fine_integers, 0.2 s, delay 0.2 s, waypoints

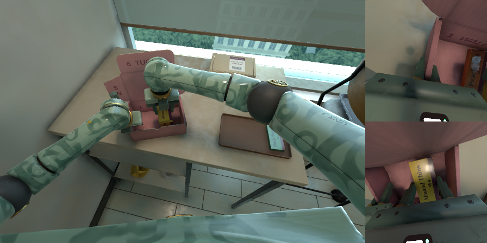R 521 40 82, 17 2 -99, 12 -99 0, 51. L 503 176 28, 46 4 -89, 10 -99 1, 9. Base. Camera 114 -5 581, 57 -4 -82, -7 -100 0
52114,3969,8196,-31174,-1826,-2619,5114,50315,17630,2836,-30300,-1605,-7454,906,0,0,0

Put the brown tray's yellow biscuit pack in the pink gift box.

52259,3804,3780,-31111,-1810,-2722,4962,50250,17604,2953,-30362,-1507,-7502,510,-26,-55,3
